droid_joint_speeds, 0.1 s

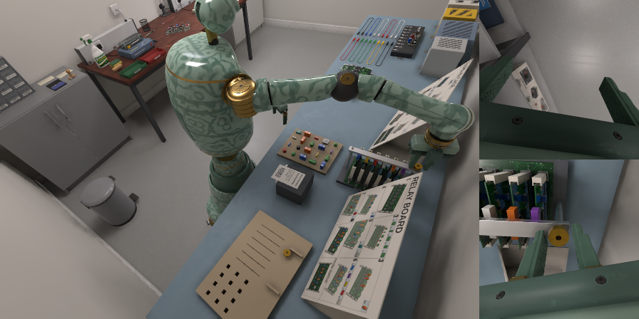R joints 105 26 113 39 36 95 -136, 497 -637 977, -1 0 -100, 73 -68 -1, 32. L joints 14 -3 -22 91 43 -122 65, 398 105 706, 0 0 -100, 0 100 0, 110. Torso joints 326. Base. Camera -166 -869 1697, 16 62 -77, 89 -42 -15

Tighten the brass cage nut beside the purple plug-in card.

[-0.01, -0.01, -0.03, 0.03, 0.03, 0.00, 0.14, 0.71, 0.00, 0.00, 0.00, 0.00, 0.00, 0.00, 0.00, 0.00, 0.000, 0.000, 0.000, 0.00]
